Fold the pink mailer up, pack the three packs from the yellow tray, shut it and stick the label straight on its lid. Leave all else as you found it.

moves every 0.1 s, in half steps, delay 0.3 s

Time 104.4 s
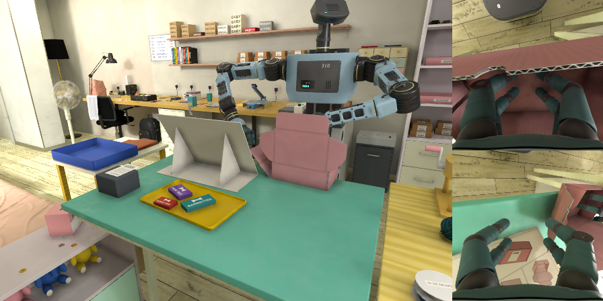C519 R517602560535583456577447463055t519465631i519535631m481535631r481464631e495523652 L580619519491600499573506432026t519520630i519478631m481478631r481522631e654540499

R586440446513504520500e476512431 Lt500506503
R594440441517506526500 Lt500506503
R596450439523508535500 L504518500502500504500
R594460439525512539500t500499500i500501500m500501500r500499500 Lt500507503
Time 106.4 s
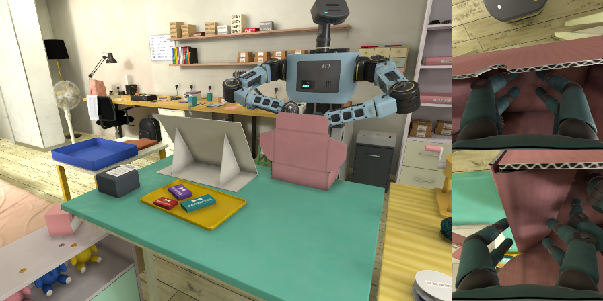C519 R551610527474588461583500445044t519471630i519531630m481526630r481473630e503541587 L580619519491600499573506432026t518521631i519478631m481478631r481522631e654540499

R496522504494500504500i500514505m500517506r500488505
R496516504t500499501i500504502m500503502r500497502
R496512504t500506498i500490498m500491498r500509498 L504518500
R496510502t500514496i500477494m500479494r500521493 Lt500511503
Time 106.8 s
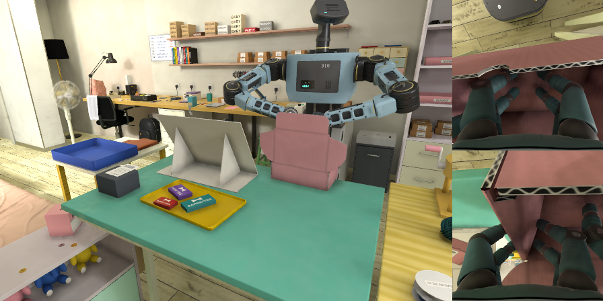C519 R550614527470585456583500444038t519473631i519526631m481523630r481474631e504543588 L580619519491600499573506432027t518522631i519478631m481478631r481522631e654540499

R496508502t500520493i500467487m500471488r500531487
R496506504t500518493i500467485m500473487r500528487
R494506506t500515494i500467483m500473485r500528485
Rt500515493i500468483m500472484r500529484
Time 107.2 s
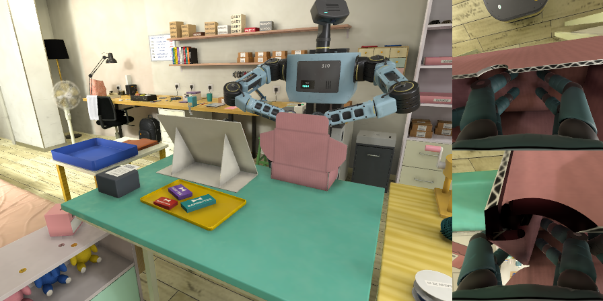C519 R549616527470584454583499444025t519481629i519522630m481516629r481483629e504544588 L580619519491600499573506432027t518521631i519478631m481478631r481522631e654540499

R498498504500498502500i500480489m500477486
R498490506498498502500i500483491 Lt500511503
hold
R498490504498500502500
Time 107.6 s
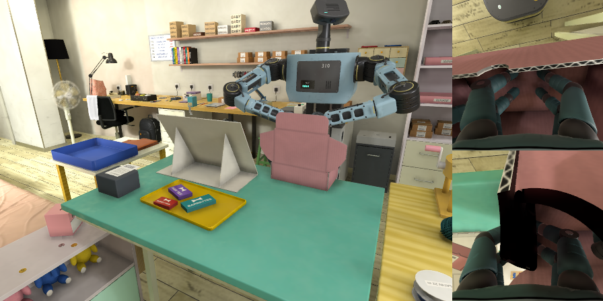C519 R548617527470584454583499444004t519488626i519508626m481508626r481489627e504544589 L580619520491600499573506432027t519522631i519478631m481478631r481522631e654540499

Ri500482490m500477486 Lt500512503
hold
Rr500524485
hold
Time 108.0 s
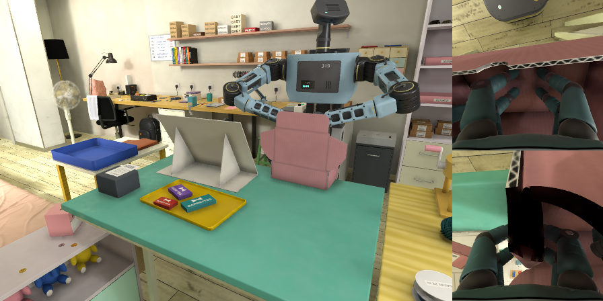C519 R548616528469583453583499444004t519489626i519509627m481509626r481489627e503544590 L580619520491600499573506432027t519521631i519478631m481478631r481522631e654540499

hold
R498500502498498514500t500505498i500489495m500483491r500517491 Lt500513503
R498504504491498528500t500502500i500494498m500488495r500512494e523508473
R498508504487498534500t500500501i500498500m500492497r500509496
R498512504483498530500t500497501i500500501m500494497r500507497
R498518504481500523500t500496501i500500501m500494497r500506497
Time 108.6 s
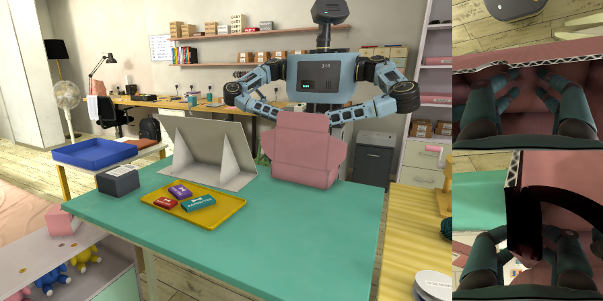C519 R548616528467582453583502445005t519489626i519510627m481509627r481489627e504545588 L580619520491600499573506432027t519521631i519478631m481478631r481522631e654540499

R500520506482500518500t500496501i500496498m500497498r500503499
R500522506484500514500t500497501i500496498m500498499r500502499 Lt500513503
Rt500497501i500497498m500498499r500501499
R498502498502500500500i500498499 L498502498500500500500
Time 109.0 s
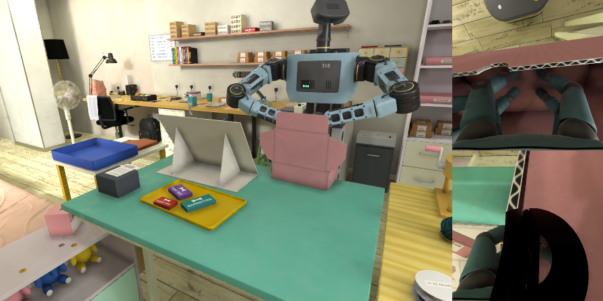C519 R548616528456572447583509445011t519486627i519513629m481510628r481488628e508547585 L580619520491600499573506432027t519522631i519478631m481478631r481522631e654540499

Rt500505500i500493498m500493498r500507498 Lt500513503r500501500
hold
Ri500492498
Rr500507498
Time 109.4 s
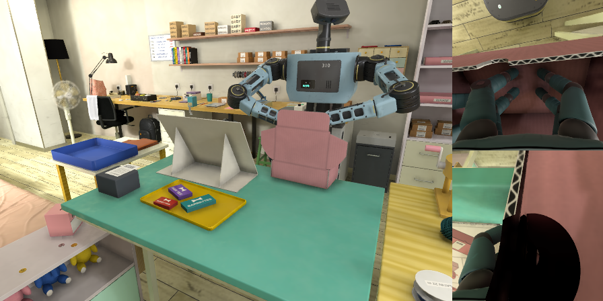C519 R548616528456572446583509444013t519483628i519513628m481510628r481487628e508547585 L580619520491600499573506432028t518522631i519478631m481478631r481522631e654540499

Ri500493498m500494498 L506506498t500507501
R498498498500500500500t500499500i500494498r500506498 L510516496500500504500t500505501
R496496496502500498500m500495498 L514524494500500506500t500504501
R496502496498500502500 L514526496t500502500
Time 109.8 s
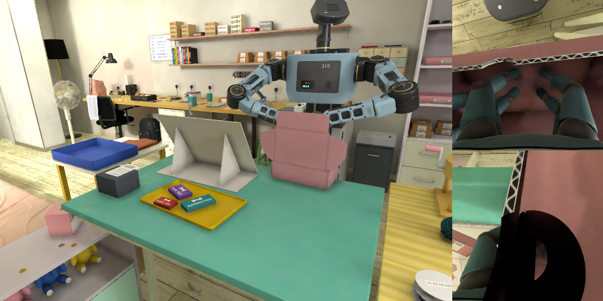C519 R548616528457573447583509445007t519489628i519512629m481510628r481488628e508547585 L579619520491600499573506432033t519528633i519478631m481478631r481522631e654540499

R498508498492500510500r500506498 L512526498500500506500t500502500
R498514500486500514500i500494498 Lt500503501
R498520502482500516500m500495498 Lt500503502
R498522502484500514500i500495498
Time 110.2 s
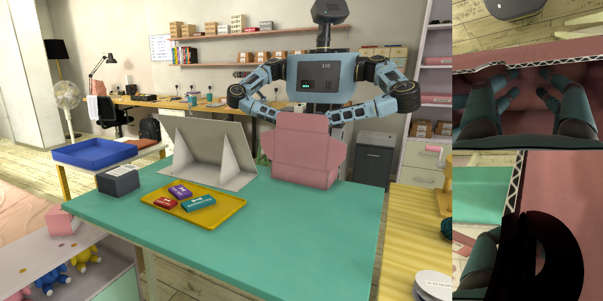C519 R548616528457574447583508445008t519488628i519512629m481510628r481488628e507546585 L580619519490600499573506432031t519525632i519478631m481478631r481522631e655540499

R496524500
Lt501504502
hold
R494524500488500512500
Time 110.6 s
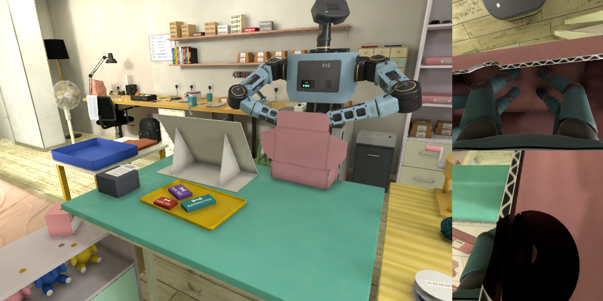C519 R548616528455569444582509444007t519488628i519511629m481509628r481487629e508548585 L581619519490599498573506432029t518523631i519478631m481478631r481522631e656540499

R494524500
Lt502504503
hold
R494524500488500512500i500497499m500497499r500505498 Lt502503503
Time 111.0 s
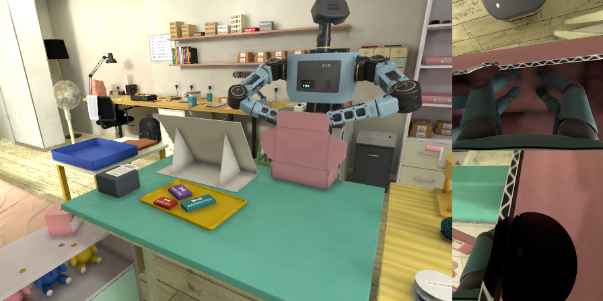C519 R548616528455570444583509444007t519487628i519511628m481509628r481487629e508548585 L581619519490599498573506432028t518522631i519478631m481478631r481522631e655540499

R494516498492500510500i500499499m500499499r500502499
R496508498498500506500t500499500i500501500m500501500r500499500
R496498498502502502500t500497500i500503500m500503500r500497500 L502524504
R500486498506502498500t500496500i500504500m500504500r500497500
R506468504510502490500t500498500m500503500e490478500
R512450510516502482500t500498501i500503501m500505501e480466505
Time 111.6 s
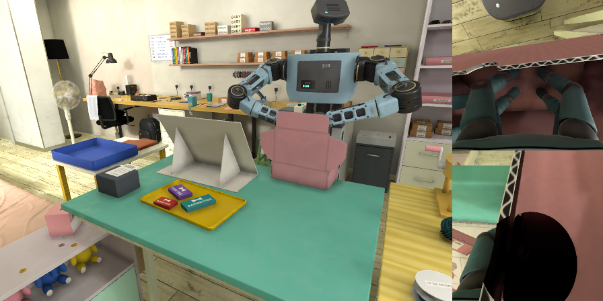C519 R548616528456572447583509445010t519486628i519512628m481510628r481485629e508547585 L581619518490600498573506432028t519522631i519478631m481478631r481522631e655540499

R514436518523502475500t500497502i500504502m500506502r500497501e472456513
R515428522527502469500t500496502i500505502m500507502r500496501
R517424526529502465500t500496502i500505502m500506502r500496502
R517424528531502463500i500504501 Lt500504503
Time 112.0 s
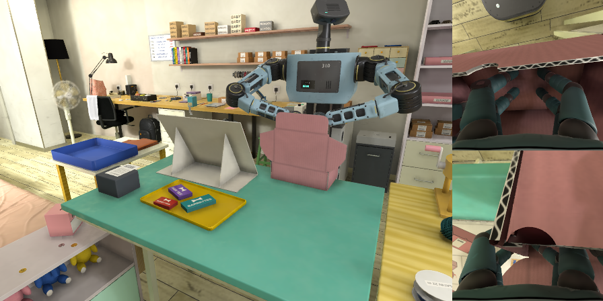C519 R549611529461580453583508444017t519483629i519516629m481515629r481483629e505543586 L581619518490600498573506432028t519522631i519478631m481478631r481522631e655540499

R499442528535502465500m500503501r500498501
R479464527539502467500t500499500
R474490517541502469500
R480508507541500469500 Lt501503502
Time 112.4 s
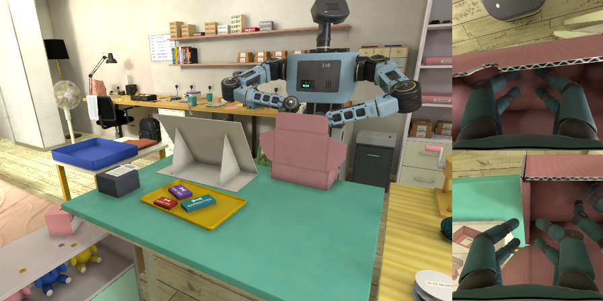C519 R552600534477592468583501444026t519479631i519521631m481520631r481479631e500537590 L581619519490600498573506432028t519522632i519478631m481478631r481522631e655540499

R490522502533500475500
R496530498522500485500
R500536500512500490500 Lt500503501
R500538500508500494500
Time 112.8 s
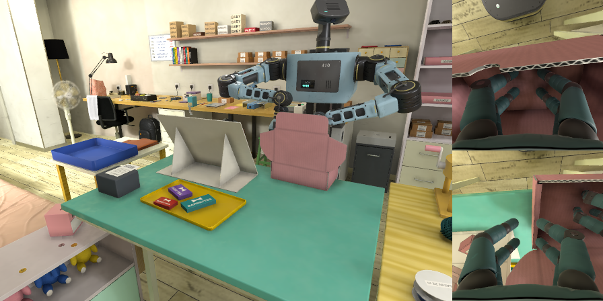C519 R549600536492599488583500444027t519479631i519521631m481521631r481478631e498535594 L581619519490600498573506432028t519522632i519478631m481478631r481522631e655540499

R500530500
R498524502502500500500i500503502
R494490506496496504500i500504503 Lt501503502
R490454508490490506500i500505504m500501500
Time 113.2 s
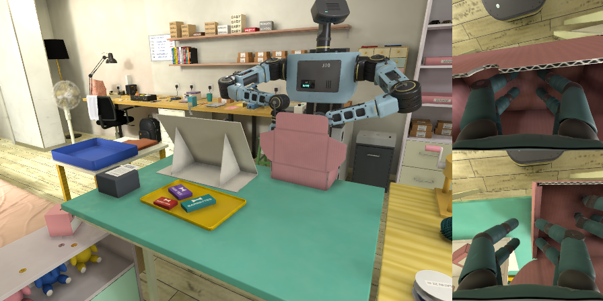C519 R549603536496600493583499444024t519479631i519519629m481521631r481478631e498537594 L581619519490600498573506432028t518522631i519478631m481478631r481522631e655540499

R482440512480480503500i500505504
R478444511474470499500t500505500i500499502m500495500r500505500
R474464513470464497500i500494500 Lt501503502
R472480513470460495500t500505500i500492499m500495500r500505500
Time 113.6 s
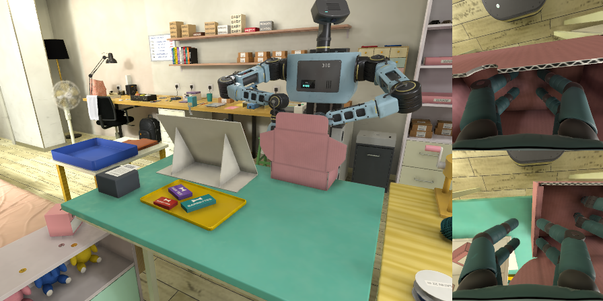C519 R548601536496600491584498446028t519479631i519522631m481522631r481478631e498536595 L581619518490600498573506432028t518522631i519478631m481478631r481522631e655540499

R472488513468458493500t500505500i500492499m500495500r500505500
R472490513468458493500t500505500i500493499m500495500r500505500
R470492513468458493500t500505500i500493499m500495500r500505500
R470492513468458493500t500504500m500495500r500505500
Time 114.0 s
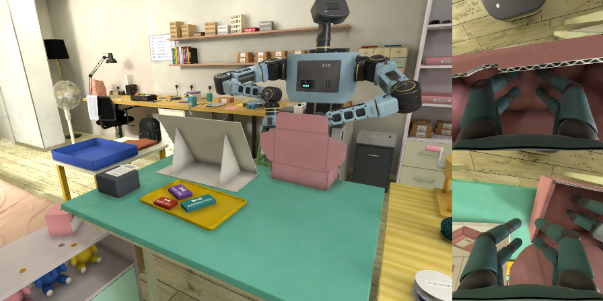C519 R544594538502596474593488466016t519484631i519517632m481517631r481484631e492532609 L581619518490600498573506432028t519522631i519478631m481478631r481522631e655540499

R470492513470458493500t500502499i500496499m500496499r500503499
R470492513468458493500t500509496i500487494m500487494r500513494
R470492513468458495500t500503499i500496499m500496499r500504499 Lt500502503
R470492511468458493500t500507497i500490495m500489495r500511495
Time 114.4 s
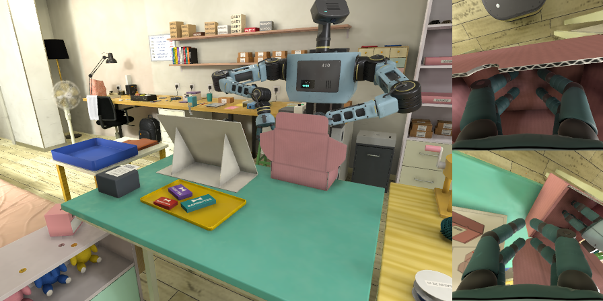C519 R540593539512591461597481488005t519489631i519510631m481512631r481489631e490531620 L581619519490600498573506432028t519523631i519478631m481478631r481522631e655540499

R470494511470456493500t500501500i500498500m500498500r500502500
R468494509470456493500t500498502i500504502m500503502r500497502
R466494505468458493500t500499500i500499500m500499500r500501500 Lt501502502
R466492503468458493500t500498501i500503501m500502501r500497501
